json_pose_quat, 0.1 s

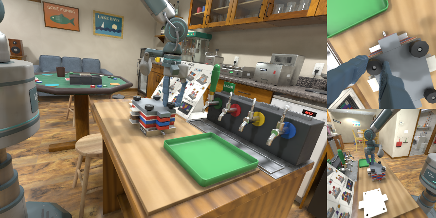R 588 -319 122, 1 1 -100, -72 69 0, 28. Camera 228 -828 295, 53 79 -30, 84 -53 10
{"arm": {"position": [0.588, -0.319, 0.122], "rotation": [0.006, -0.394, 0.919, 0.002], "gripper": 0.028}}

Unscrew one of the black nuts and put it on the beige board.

{"arm": {"position": [0.584, -0.324, 0.121], "rotation": [-0.001, -0.619, 0.786, -0.002], "gripper": 0.002}}
